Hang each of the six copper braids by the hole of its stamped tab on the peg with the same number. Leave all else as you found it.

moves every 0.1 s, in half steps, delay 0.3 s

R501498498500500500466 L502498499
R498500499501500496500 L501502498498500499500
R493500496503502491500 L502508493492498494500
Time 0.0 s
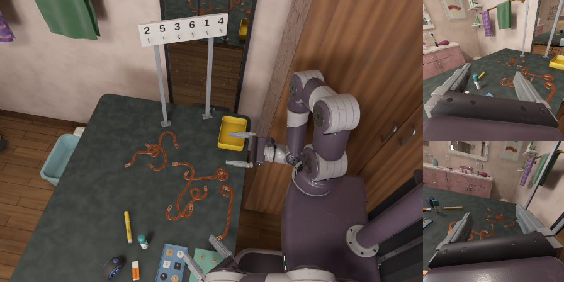C556 R525736401401506514511464593094e579667411 L500741314434507575573531561094e516673271

R485504492507502483500 L505516488486498490500
R482510489512500478500 L509522483483496486500
R479514486515498473500 L512528478481494485500
R479518486518496469500 L518534476476492484500
R481520485520496471500 L519538473474492483500
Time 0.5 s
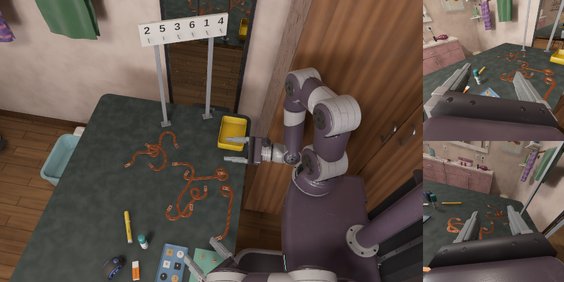C556 R522737400402515515508459591060e575664409 L501744313434516574574531560094e516671270

R484520488523498472500 L518540471473494481500
R486518490525498472500 L518540469473494481500
R487516491525498472500 L520540469473494481500
R489516493525498473500 L518536471476496482500
R489514497525498473500 L516530476479496486500
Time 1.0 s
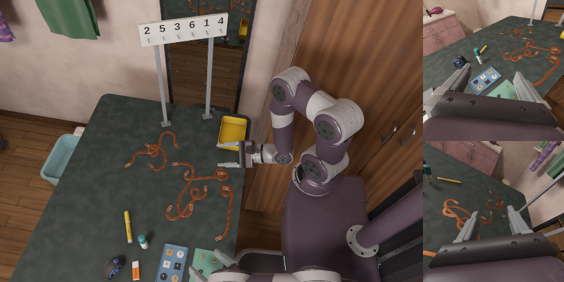C556 R516742397408535517494445583060e562655398 L504753306434539564575532558094e517668270

R493512496525500473500 L511522482484496488500
R495508497525502473500 L509514487488498489500
R495506497525502473500 L505508490494498494500
R498506494525502473500
R501506491525504472500
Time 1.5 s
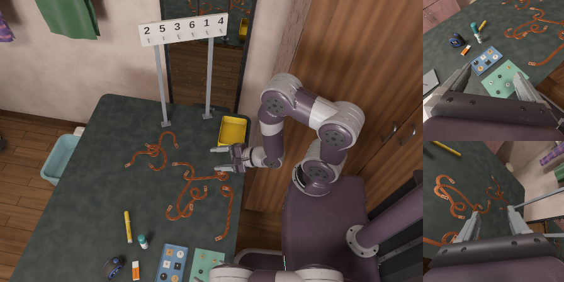C556 R512747395420554528475429566060e553648385 L508763299439561550578533554094e517665271

R505506488522504470500
R509506481518506469500
R515506474515506468500
R521508464510506465500
R524512455506508465500
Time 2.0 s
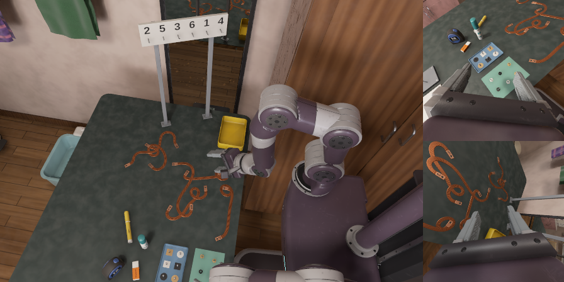C556 R512749393437565543457425551060e547643369 L508764298440563549578532554094e518664271

R527518446500508465500
R531522436493508464500
R530526428486506469500
R527528425481506470500
R523530424475506474500
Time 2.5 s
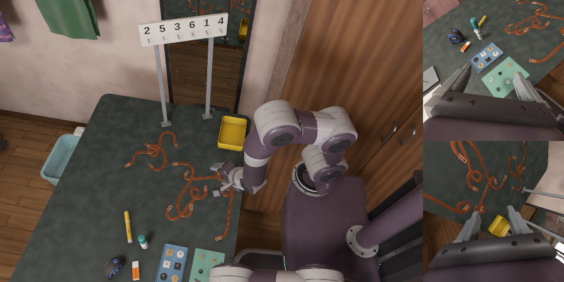C556 R517753382461577550440438549060e543639353 L508764298440563549578532554094e518664271

R517530424470506478500
R508530431467506481500
R502530439466506483500
R497528449465506488500
R494526460464508490500
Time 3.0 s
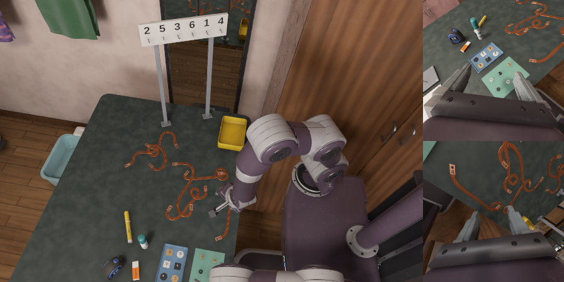C556 R523761361486592536429465562060e539638343 L509764298440563549578532554094e518664271

R493524471462510491500
R492520481463510495500
R494520487463510497500
R499520490464510498500
R502520487464510507500
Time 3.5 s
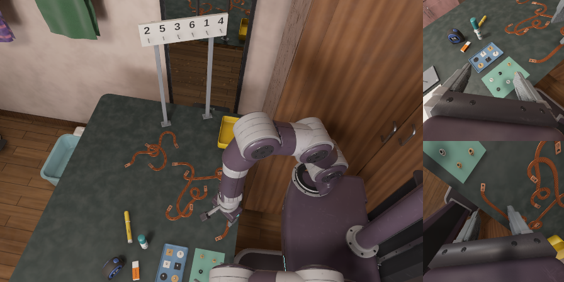C556 R522769347499600501432499573060e532642347 L508764298440563549578532554094e518664271

R500522481467508514500
R499524477473506523500
R499526475482506531500
R499526482491506532500
R500524492501506529500
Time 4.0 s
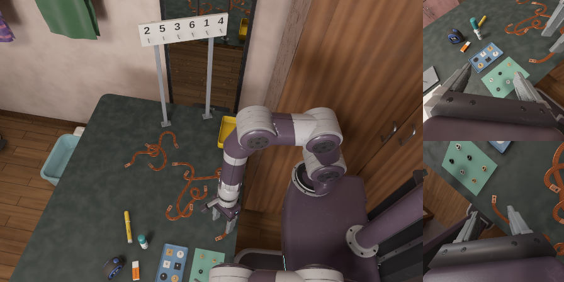C556 R521775342493595470436519575060e534651359 L509764298440563549578532554094e518664271

R502520499506504525500e536528489
R504514505508502519500e516518491
R504508507505502511500e508512493
R504504505504502507500e505506494
hold
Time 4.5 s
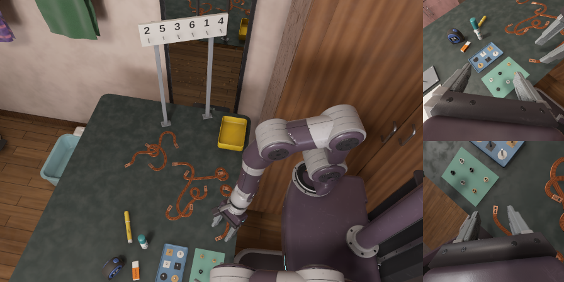C556 R520781338469589467436506576060e547661358 L509764298440563549578532554094e518664271

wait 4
R502498501
hold
hold
R502500499500500500465
R498512494
R494526487500498500500e473526487
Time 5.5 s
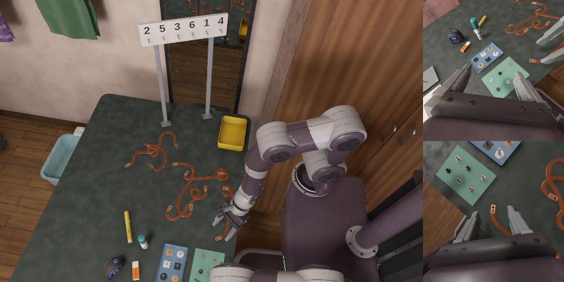C556 R521783339464588470436500577060e549663357 L509764298440563549578532554094e518664271

R493532485e462532484 L502498499
R492530486501498502500 L502498499
R493526490
R493520492
R496514495
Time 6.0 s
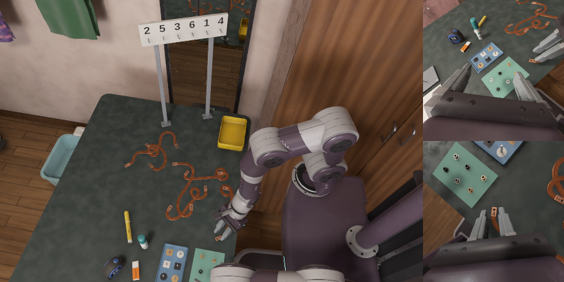C556 R519788337465588470436500577025e544667355 L509764298440563549578532554094e518664271

R499510498
R500506500
R501504502
hold
hold
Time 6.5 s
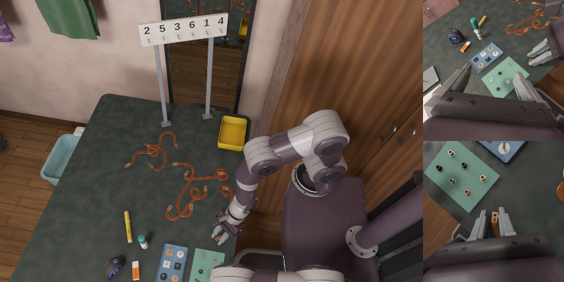C556 R517793334464588470435500576025e542673353 L509764298440563549578532554094e518664271

hold
R502502499500500500475
hold
hold
hold
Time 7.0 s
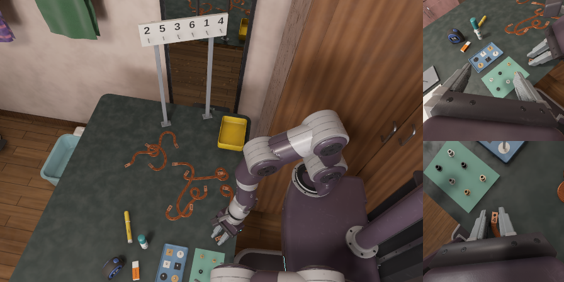C556 R517793334464588470435500576023e541673353 L509764298440563549578532554094e518664271

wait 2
R500492500
R501478502
R499460502497500497500
R499446502494502494500
R498430507490508488500
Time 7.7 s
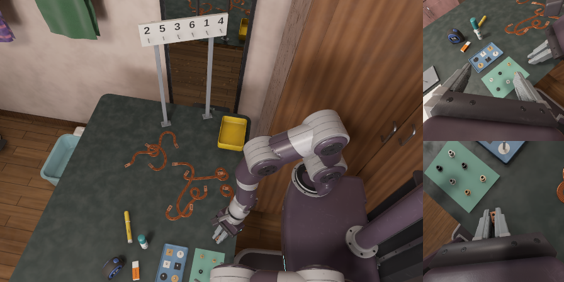C556 R517792335464588470435500576012e542673353 L509764298440563549578532554094e518664271

R495418512489512485500
R491410519495518483500
R488404529500524481500
R484406538506528486500
R479408546512530492500
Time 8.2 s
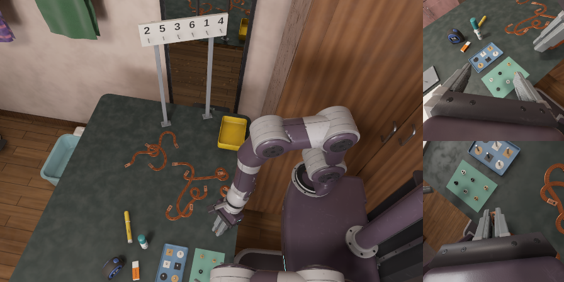C556 R516774337470589466441511580012e543657357 L509764298440563549578532554094e518664271

R474414552516530499500
R471418555520530504500
R469422557521530508500
R469422557522530510500
R470426559521528513500
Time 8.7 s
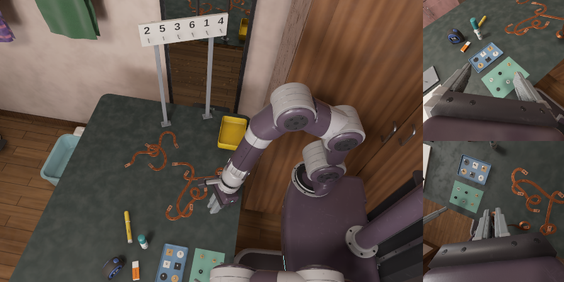C556 R511751348469593480463508593012e552632360 L509764298440563549578532554094e518664271

R470428559520528517500
R472428559520528519500
R474428558520528519500e549492502
R474428560518528519500e532488503
R473428561518528519500e528490502
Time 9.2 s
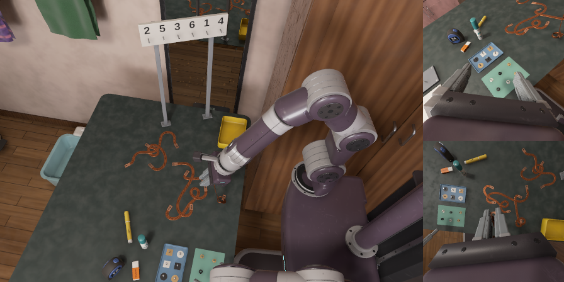C556 R502729365456589509492486599012e567622361 L509764298440563549578532554094e518664271

R474430560519528521500e521492502
R476430559518526524500e517494501
R479430561518526524500e511496501
R481434560517526522500e502494501
R479434561517526522500
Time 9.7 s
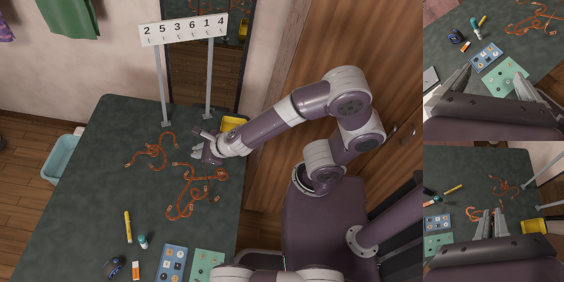C556 R495710381446577535521472594012e577619361 L509764298440563549578532554094e518664271

R480434558518526524500
R482436558518526524500
R482438558518526524500
R481440560518526524500
R480440558516526524500
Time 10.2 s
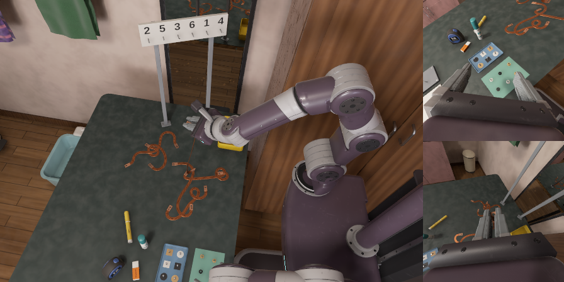C556 R489693397443558558548466581012e578618362 L509764298440563549578532554094e517664271

R481444556516526524500
R481446556518524524500
R480448556518524526500
R480450552518524526500
R482454545517520522500
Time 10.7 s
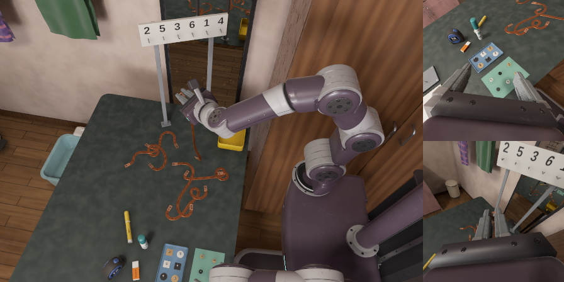C556 R484678413450537578572469561012e573620363 L509764298440563549578532554094e517664271

R486458538514516519500
R492464530513512515500
R494470521509508510500
R499482511506504505500
hold
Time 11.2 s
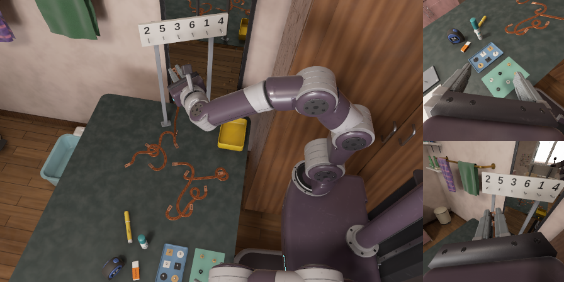C556 R478666426460516590588477543012e563624365 L509764298440563549578532554094e517664271

hold
hold
hold
hold
hold
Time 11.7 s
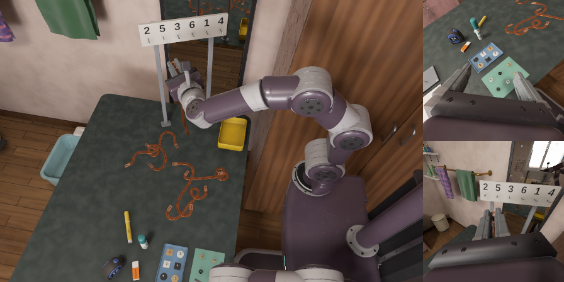C556 R478663428462512592589478539012e561625365 L509764298440563549578532554094e517664271

R502498499
hold
hold
hold
hold
